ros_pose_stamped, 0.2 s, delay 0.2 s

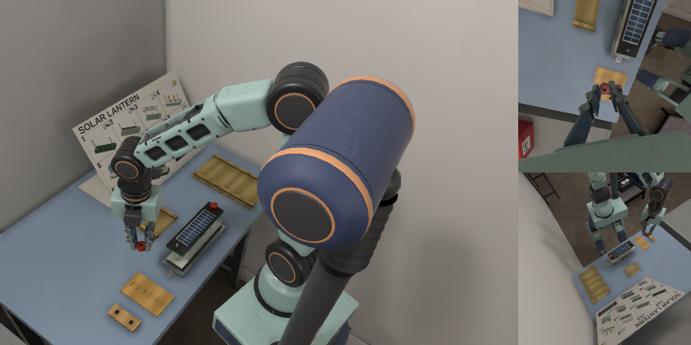R 350 176 193, 0 0 -100, -74 -67 0, 21. Base. Camera -154 472 1025, 41 -59 -70, -72 -68 15
pose: {position: {x: 0.3498, y: 0.1756, z: 0.1928}, orientation: {x: -0.914, y: 0.405, z: 0.000, w: 0.002}}
gripper: {position: 0.0211}
base: {forward: 0.0000, left: 0.0000, turn_left: 0.000}

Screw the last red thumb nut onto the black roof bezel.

pose: {position: {x: 0.3322, y: 0.1108, z: 0.1897}, orientation: {x: -0.997, y: 0.076, z: 0.002, w: 0.000}}
gripper: {position: 0.0000}
base: {forward: -0.0001, left: 0.0000, turn_left: 0.000}
